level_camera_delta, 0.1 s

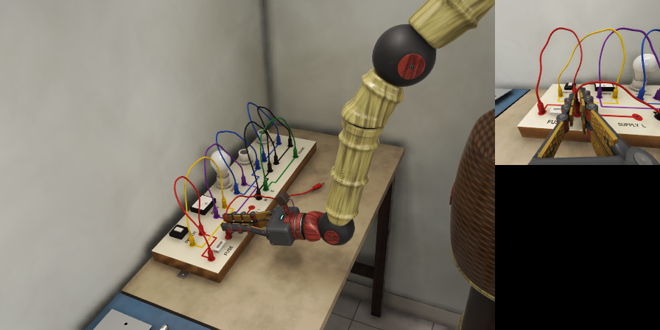R -117 798 943, -91 20 37, 37 -1 93, 9. Base. Camera 878, -5 55 83, 100 9 0

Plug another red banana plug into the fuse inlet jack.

R503511499500500500498 B500500500
